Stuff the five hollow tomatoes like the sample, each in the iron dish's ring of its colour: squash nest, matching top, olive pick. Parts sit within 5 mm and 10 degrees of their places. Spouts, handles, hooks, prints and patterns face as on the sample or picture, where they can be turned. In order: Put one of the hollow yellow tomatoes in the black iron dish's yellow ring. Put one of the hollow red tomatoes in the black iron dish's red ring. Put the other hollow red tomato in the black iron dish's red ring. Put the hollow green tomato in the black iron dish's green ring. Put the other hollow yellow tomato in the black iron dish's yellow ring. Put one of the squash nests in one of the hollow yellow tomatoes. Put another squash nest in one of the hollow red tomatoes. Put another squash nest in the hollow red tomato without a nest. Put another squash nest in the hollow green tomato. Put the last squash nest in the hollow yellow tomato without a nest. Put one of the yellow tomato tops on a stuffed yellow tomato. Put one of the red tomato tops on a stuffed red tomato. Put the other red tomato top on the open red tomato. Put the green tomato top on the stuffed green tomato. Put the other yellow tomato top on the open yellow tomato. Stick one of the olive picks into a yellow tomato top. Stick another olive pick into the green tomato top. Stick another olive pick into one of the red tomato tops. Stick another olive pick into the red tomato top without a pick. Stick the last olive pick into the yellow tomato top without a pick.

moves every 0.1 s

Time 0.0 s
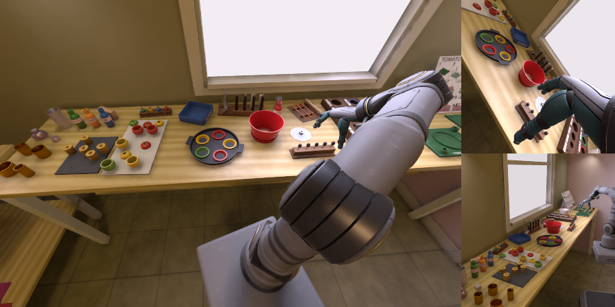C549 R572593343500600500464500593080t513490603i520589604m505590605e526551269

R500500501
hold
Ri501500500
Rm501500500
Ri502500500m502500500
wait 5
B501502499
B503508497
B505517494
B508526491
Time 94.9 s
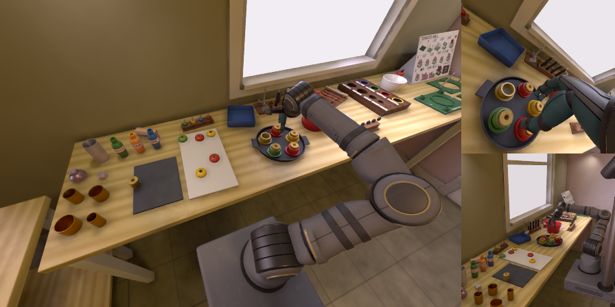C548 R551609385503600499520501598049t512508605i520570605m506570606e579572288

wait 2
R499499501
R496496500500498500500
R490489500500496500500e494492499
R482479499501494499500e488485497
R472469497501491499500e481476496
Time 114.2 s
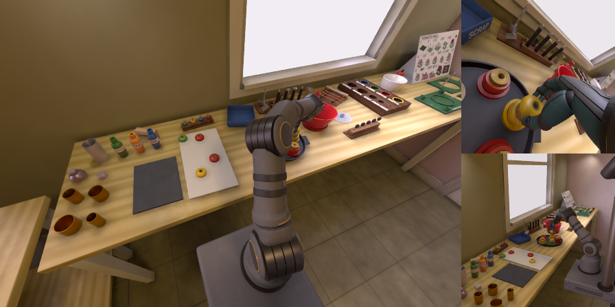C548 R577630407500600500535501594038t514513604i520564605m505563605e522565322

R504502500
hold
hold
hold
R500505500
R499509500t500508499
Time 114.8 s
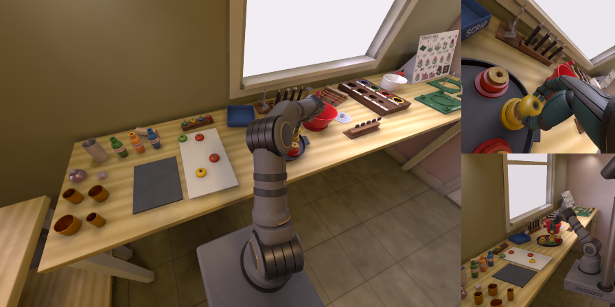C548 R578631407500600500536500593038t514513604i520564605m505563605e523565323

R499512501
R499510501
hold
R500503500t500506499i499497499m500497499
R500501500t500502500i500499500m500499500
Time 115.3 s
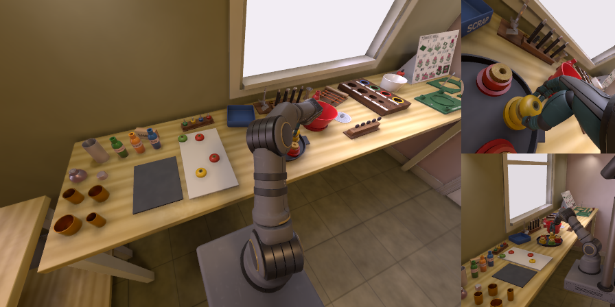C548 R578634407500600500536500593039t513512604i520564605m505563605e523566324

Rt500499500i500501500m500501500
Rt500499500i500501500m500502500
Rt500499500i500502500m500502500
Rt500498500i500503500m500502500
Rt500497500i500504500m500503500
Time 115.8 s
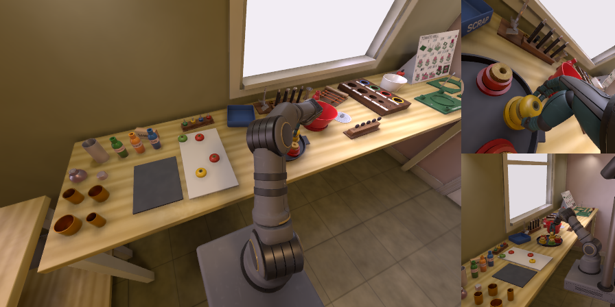C548 R578635407500600500536500593043t513510604i520566605m505566605e523566324

Rm500504500
Rt500499500i500502500
hold
Rt500499500i500503500m500503500
R500496500t500495500i500506500m500506500
R499491500m500505500
R496484499
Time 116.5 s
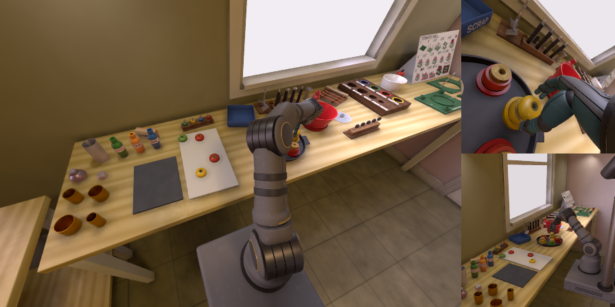C548 R578633407500600500536500593058t513504604i520575605m505575605e523566323

R489479497500498500500
R473478491500493500500
R458481486500489500500e483477473
R444487481500485500500e481473466
R436493478500483500500e482474462
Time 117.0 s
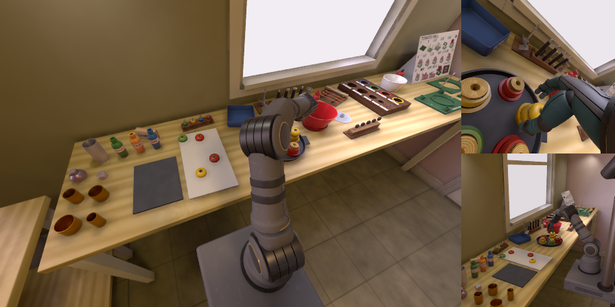C548 R565626403500600500525500597059t513503604i520575605m505575605e519559316

R432497477500482500500
R430499476500482500500
R430500477499482500500
R430500476499482501500
R430501477499482501500
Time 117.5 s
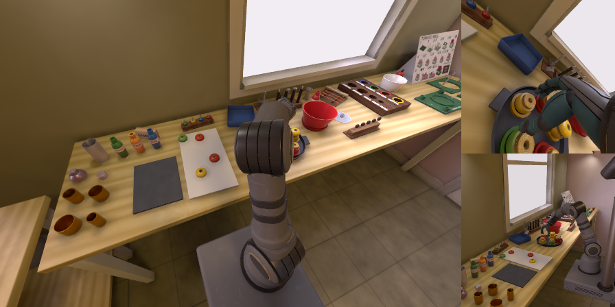C548 R541626394501600500504500600059t513503604i520575605m505575605e515550300

R430501476499481501500
R430501476500481500500
R430501476500481500500
R430503477500482500500
R431504477499482500500
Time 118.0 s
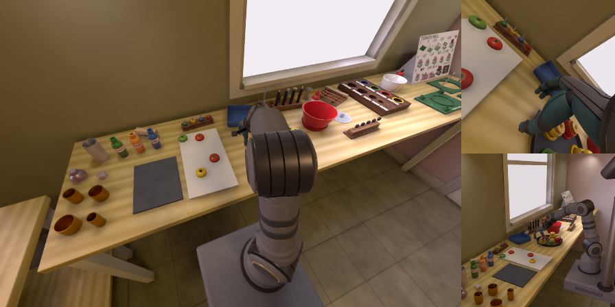C548 R512626384501600500477500597059t513503604i520575605m505575605e518546289

R431507477499482501500
R432510477499482501500
R437515478500483501500
R444519481500485500500
R459521486500489500500e483503504
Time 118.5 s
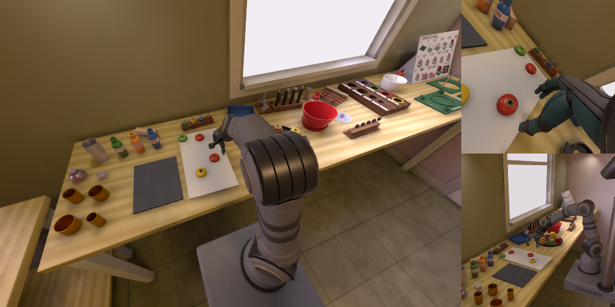C548 R487631376500600500456500590059t513503604i520575605m505575605e517546287

R473521491500493500500
R486515495
R494509498
hold
hold
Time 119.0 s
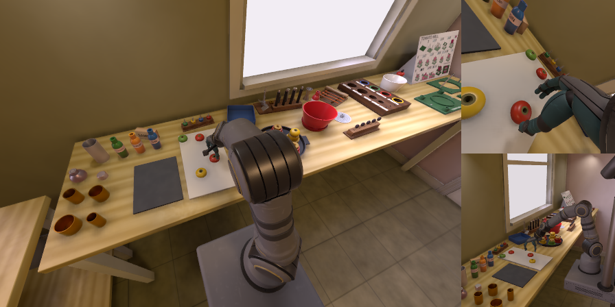C548 R482636374500600500452500588059t513503604i520575605m505575605e513547288

hold
hold
R501507500
R501514500
R501521501
R501523501
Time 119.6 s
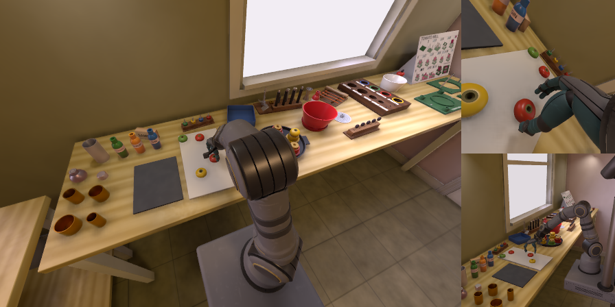C548 R482641374500600500452500588059t513503604i520575605m505575605e512548290

R501520501
R501515500t500504500i500497500m500497500
R500509500t500509500i500491500m500492500
R500506500t500513500i500488500m500488500
Rt500512500i500488500m500488500
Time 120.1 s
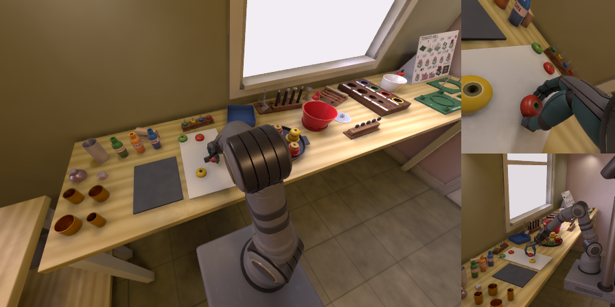C548 R482646374500600500452500588041t513512605i520566605m505566605e511549293

Rt500502500i500499500m500499500
Rt500505499i499500499m500499499
R501500500t500507499i499499500
R501497500t500509499i499496500m500496499
R501492501i500495500
R503483501m500495499
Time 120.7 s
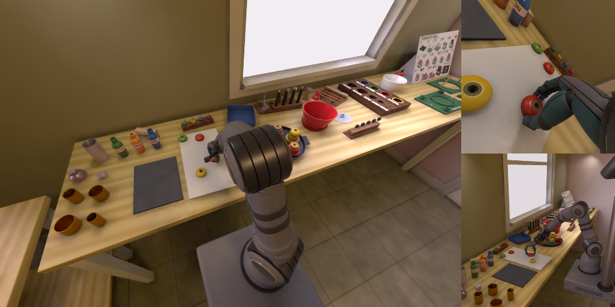C548 R482645374500600500452500588040t513514604i520566605m505566605e511549293

R508474502500502500500t501506499
R522466503500506500500t501505500i499497500m500497500
R537463505500510500500
R553467507500514500500
R564473508499517500500
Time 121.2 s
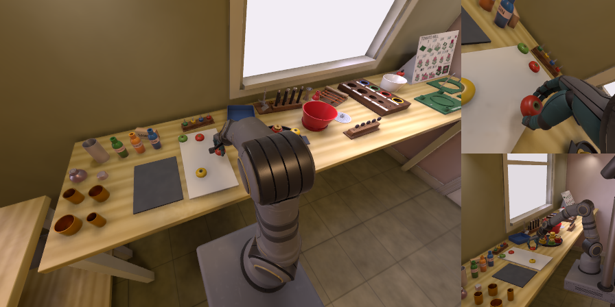C548 R491633375500600501459499591039t513513605i520565606m505565605e518546287

R570481509499519500500
R573487510500521500500
R575492510500521500500t500507499i500497499
R575495510500521500500i500496499m500497499
R576497510500521500500i500497499
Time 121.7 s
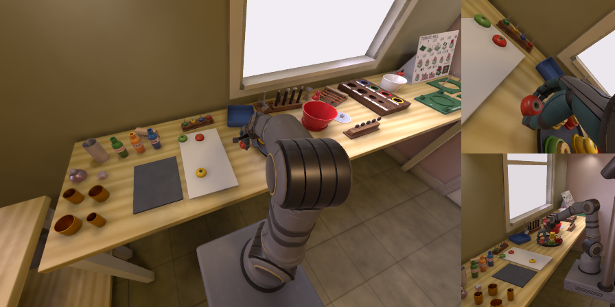C548 R518628379499600500485500599039t513513605i520565605m505565605e526545284

R575499510500521499500t500506499
R576500510500521499500t501507499
R575500510500520499500t501508499i500496500e484507526
R576500510500520500500m500496499
R575501510500520500500
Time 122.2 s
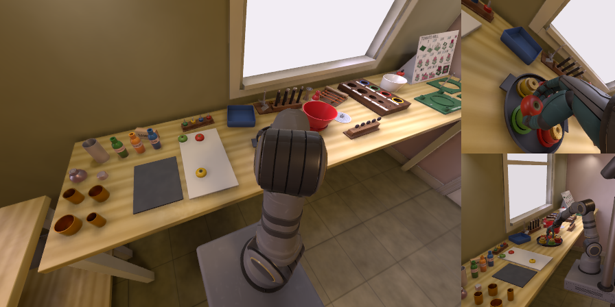C548 R547627383500600500512500599039t513514604i520565605m505565605e521546291

R571503510500520499500
R565506509500518499500
R551509507500514499500t500507499
R537511505500510500500i499497500m500497500
R522509502500506500500t500505500i499498500m500498500
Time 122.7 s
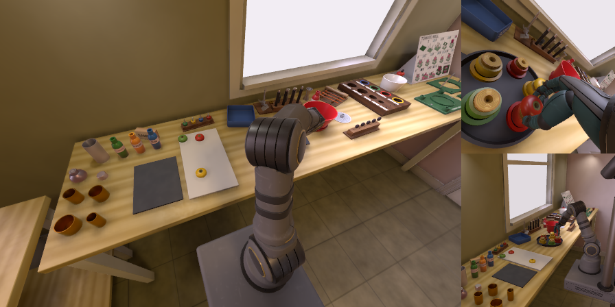C548 R570630386500600500533500594039t513514604i520565605m505565605e521551304

hold
hold
hold
hold
R500505501
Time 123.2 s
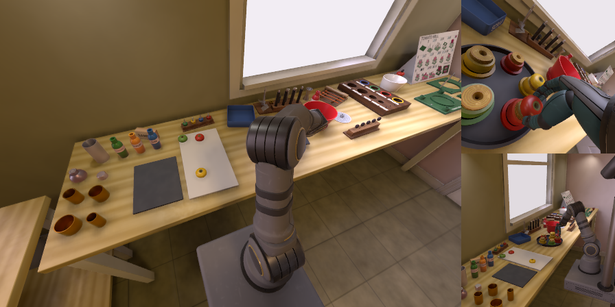C548 R573631386500600500536500593039t513513605i520565606m505566605e521552306

R500510502
R500512502
R500510502
R499506501
Rt501504500
